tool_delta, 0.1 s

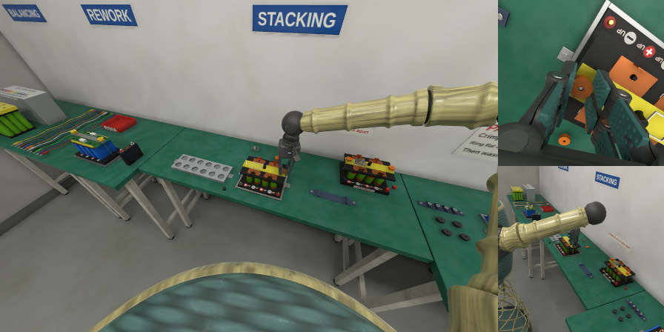R 161 536 529, 0 100 1, -100 0 9, 22. Camera 643, 0 70 71, 100 0 0

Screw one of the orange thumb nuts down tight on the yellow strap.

R500500500500500533495
